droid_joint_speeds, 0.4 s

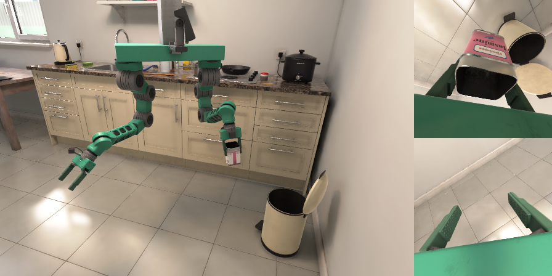R joints 39 -52 53 96 141 56 16, 321 -588 617, 39 -71 -59, -87 -48 0, 104. L joints -2 -45 57 106 129 129 123, 369 246 655, 26 8 -96, 17 98 13, 73. Torso joints 30. Base. Camera 1391 -312 1271, -85 33 -41, 35 93 2

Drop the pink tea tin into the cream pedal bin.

[0.00, 0.00, 0.00, 0.00, 0.00, 0.00, 0.00, 0.00, 0.42, 0.33, -0.12, -0.40, 0.12, -0.42, -0.17, 0.40, 0.001, 0.000, 0.000, 0.000]
